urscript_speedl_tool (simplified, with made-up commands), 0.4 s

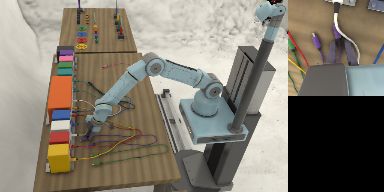R -205 1123 1052, -36 91 -22, -52 0 86, 20. Base. Camera 1138, 4 62 79, 100 -7 0

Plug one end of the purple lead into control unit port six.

speedl(in_tool([0.047, 0.001, 0.024, 0.00, 0.00, 0.00]), a=5)
rq_move(183)
set_base([0.000, 0.000, 0.000])
